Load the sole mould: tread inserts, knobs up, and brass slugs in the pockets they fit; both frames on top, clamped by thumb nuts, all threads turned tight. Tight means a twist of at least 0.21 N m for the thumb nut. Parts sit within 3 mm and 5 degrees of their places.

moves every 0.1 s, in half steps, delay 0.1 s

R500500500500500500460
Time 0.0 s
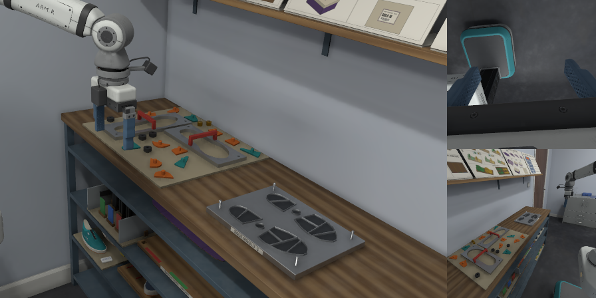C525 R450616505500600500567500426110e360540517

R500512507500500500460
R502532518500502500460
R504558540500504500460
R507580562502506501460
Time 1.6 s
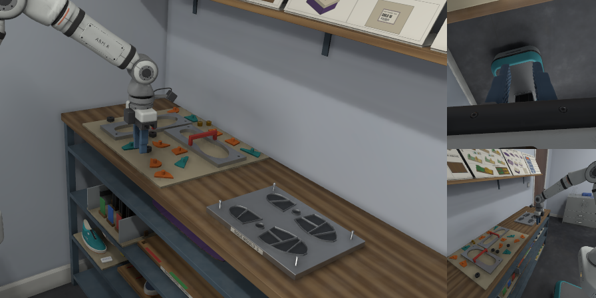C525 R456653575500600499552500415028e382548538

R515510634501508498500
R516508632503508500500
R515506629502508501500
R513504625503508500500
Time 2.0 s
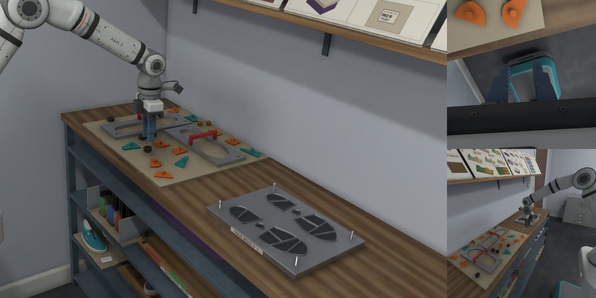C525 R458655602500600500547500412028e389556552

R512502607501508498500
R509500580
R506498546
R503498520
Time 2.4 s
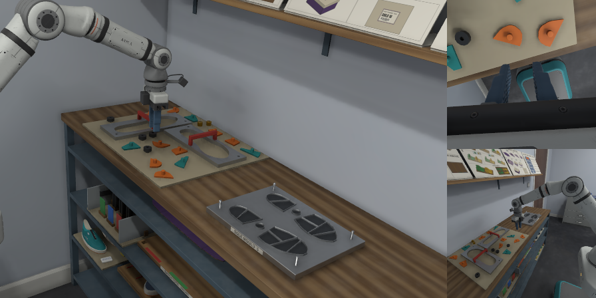C525 R460656622500600499543499410028e394564564

R500498503
hold
hold
R500516500
R499536502
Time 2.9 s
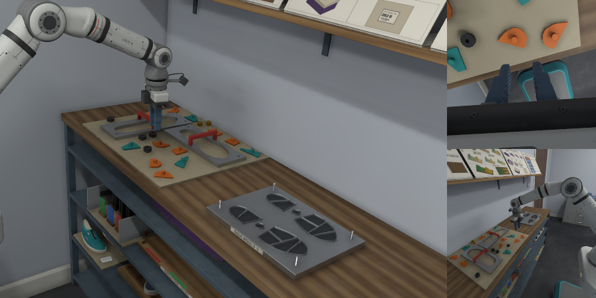C525 R460656623500600500543500410028e394566565

R499562504
R500578507
R502586511
R502584514
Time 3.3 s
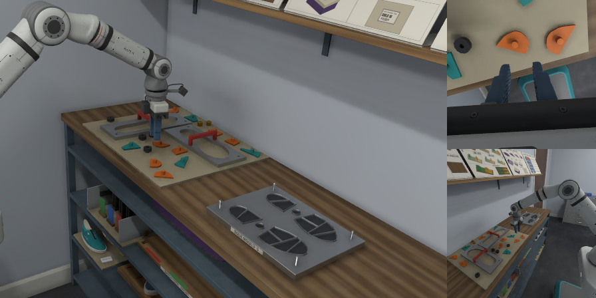C525 R460666624500600500543500410028e397569568

R503566517
R501544516
R500520510
hold
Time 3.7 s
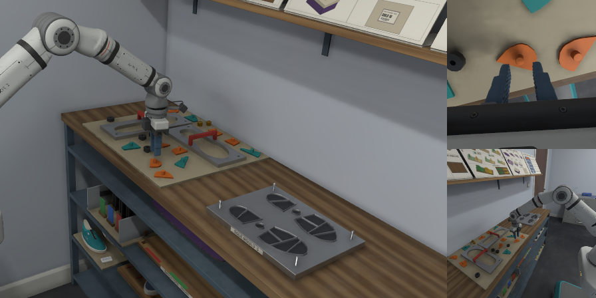C525 R460680627500600500543500410028e400576572

hold
hold
hold
R498516499
R498530499
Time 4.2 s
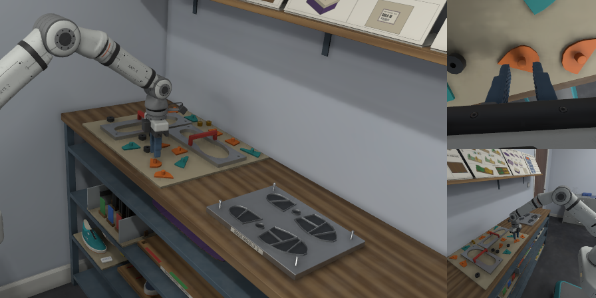C525 R460681628500600500543500410028e401577573

R498538499
R500530500
R500518500
hold
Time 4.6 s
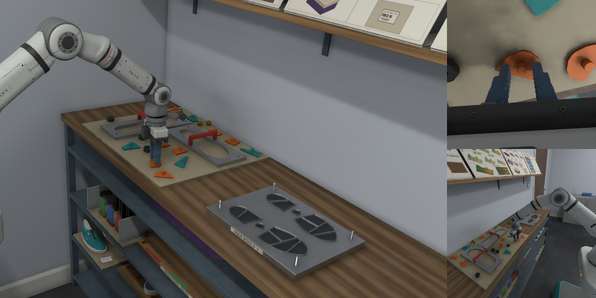C525 R460688628500600500543500410028e402580574

hold
R498498499502500501472
hold
hold
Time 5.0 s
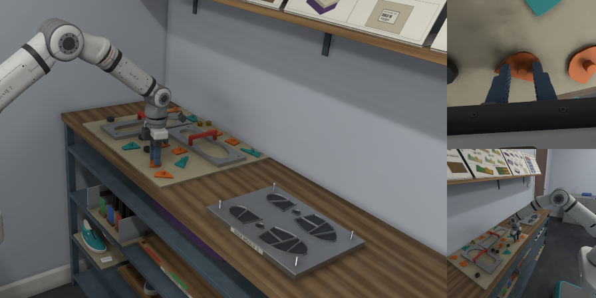C525 R460688628500600501543501410028e402580574

hold
hold
hold
hold
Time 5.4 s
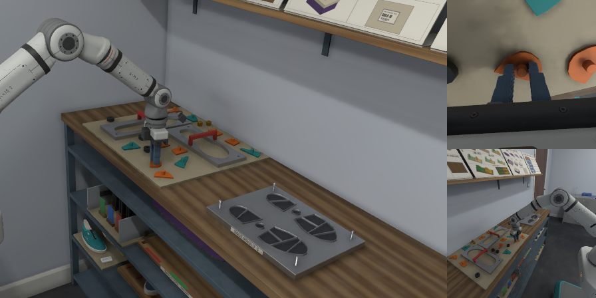C525 R460688628500600501543501410014e402580574

hold
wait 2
R501478498
R503454495500496500500
R516428482500478500500
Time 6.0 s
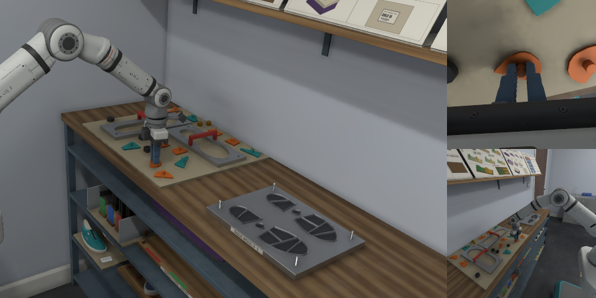C525 R460687628500600501543501410012e402579574

R530422465500454500500
R551432446500432500500
R563452432500420500500
R570470423498416499500
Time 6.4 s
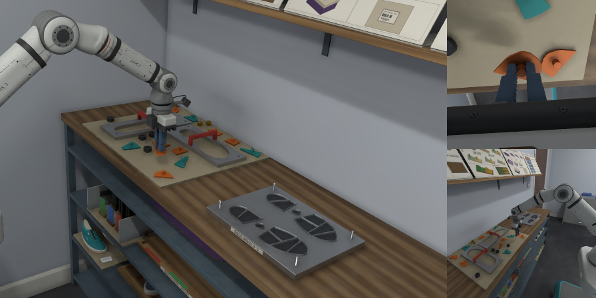C525 R466673621500600501567501426012e402573568

R573482419498414499500
R572492416500412500500
R574498418500412500500
R576500419501414498500
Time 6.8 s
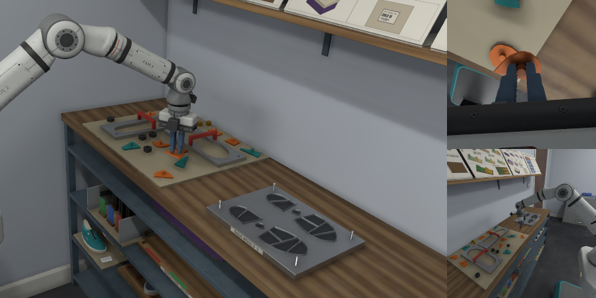C525 R481669606499600500597501476012e408575560

R573500419500414497500
R573500419501412498500
R574500418500412500500
R574500418500412500500
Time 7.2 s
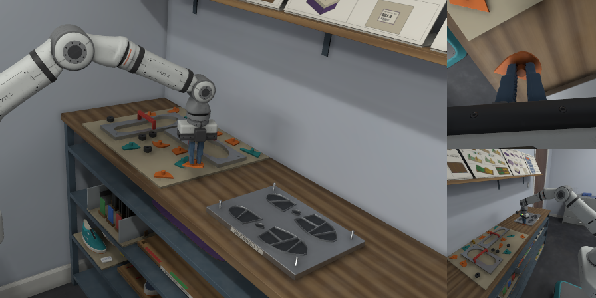C525 R498669588499600501590500543012e419582551

R574500418500414497500
R573502419501414498500
R574506418501414498500
R573512419500424500500
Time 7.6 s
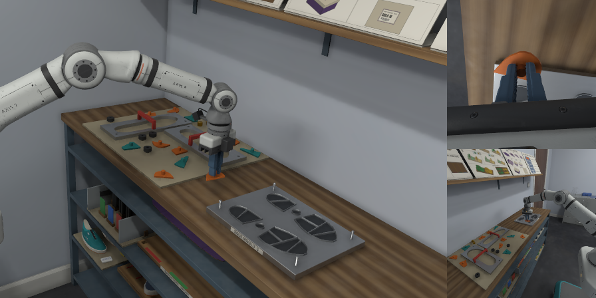C525 R511668573500600500556500583012e425589545

R569516424498440499500
R552522441500464497500
R534526463501486498500
R516516482
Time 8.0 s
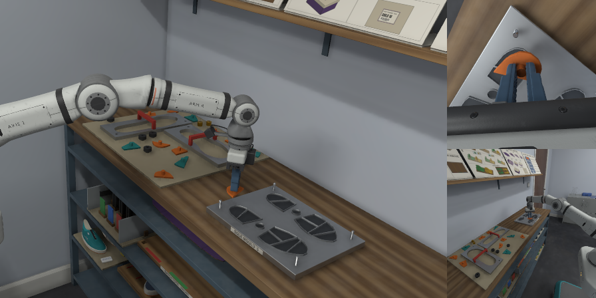C525 R525672559500600500517500599012e435606539

hold
hold
hold
hold
